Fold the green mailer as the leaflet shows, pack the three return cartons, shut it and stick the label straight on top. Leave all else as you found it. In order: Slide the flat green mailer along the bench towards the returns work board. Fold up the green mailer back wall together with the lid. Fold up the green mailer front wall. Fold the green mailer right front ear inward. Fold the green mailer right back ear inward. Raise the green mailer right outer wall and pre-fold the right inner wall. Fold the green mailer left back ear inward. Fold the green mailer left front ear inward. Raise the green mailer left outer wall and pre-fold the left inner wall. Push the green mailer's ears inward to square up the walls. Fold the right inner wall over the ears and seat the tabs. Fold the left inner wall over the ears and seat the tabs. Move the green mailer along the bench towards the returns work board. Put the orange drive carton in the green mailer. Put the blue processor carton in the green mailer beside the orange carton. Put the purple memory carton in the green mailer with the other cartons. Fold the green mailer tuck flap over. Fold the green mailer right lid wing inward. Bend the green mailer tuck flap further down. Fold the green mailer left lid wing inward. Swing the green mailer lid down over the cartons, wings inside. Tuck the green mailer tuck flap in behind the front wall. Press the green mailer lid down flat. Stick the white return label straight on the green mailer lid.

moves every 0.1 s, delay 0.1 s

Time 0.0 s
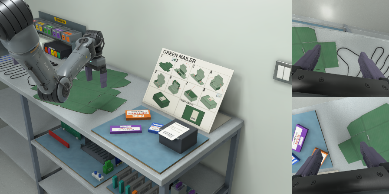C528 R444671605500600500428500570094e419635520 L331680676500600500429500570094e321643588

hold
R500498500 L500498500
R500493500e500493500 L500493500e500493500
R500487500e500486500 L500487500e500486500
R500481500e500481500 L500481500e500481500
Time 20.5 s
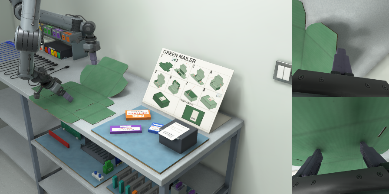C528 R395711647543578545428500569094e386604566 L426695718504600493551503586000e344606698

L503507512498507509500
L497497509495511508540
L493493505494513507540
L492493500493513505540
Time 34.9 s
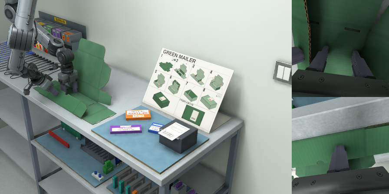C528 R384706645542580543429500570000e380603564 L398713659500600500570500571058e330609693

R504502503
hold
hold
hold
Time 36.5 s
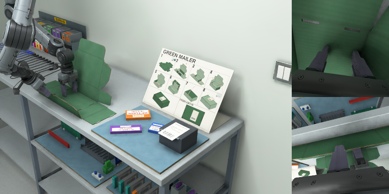C528 R385693618538583540432495573000e391591538 L398713659500600500570500571058e330609693

R536494480497508516540
R534497483497509516530
R533499485496509515500
R532499485495509515500
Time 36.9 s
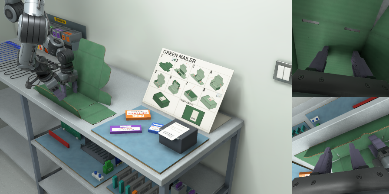C528 R400691609521592532445484582045e408582528 L398713659500600500570500571058e330609693

R532498485494509515500
R533498485493510515500
R533502484493510515500e533486500
R532508483493509514500
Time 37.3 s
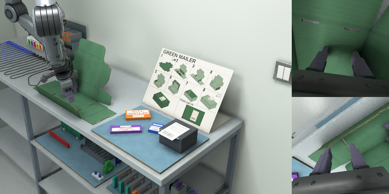C528 R415691603504597522462481591045e423574525 L398713659500600500570500571058e330609693

R527519485494507511500
R520529489496505507500
R512532493
R507528496
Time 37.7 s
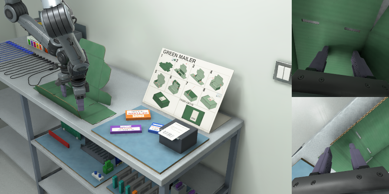C528 R425701597495598516471483594045e426579530 L398713659500600500570500571058e330609693

R503516497
R501505498
hold
hold
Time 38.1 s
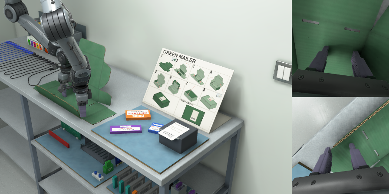C528 R425706597495598516471483594045e425581532 L398713659500600500570500571058e330609693

R490502501499501500500
R483504502499500500500
R487503504498495499500
R498500504497490497500
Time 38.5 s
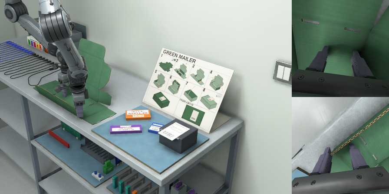C528 R421707598495599515469485594045e423583533 L398713659500600500570500571058e330609693

R503498507497486496500
R503497507496483496500
R503497507496482496500
R503497507496483495500
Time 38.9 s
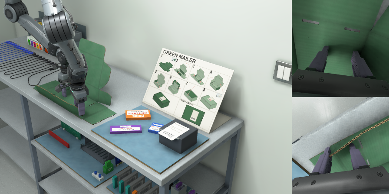C528 R422706602498600508446492584045e426585536 L398713659500600500570500571058e330609693

R503498507496483495500
R502497510496484496500
R500495523497490498500e505510515
R496492536500497500500e501514519
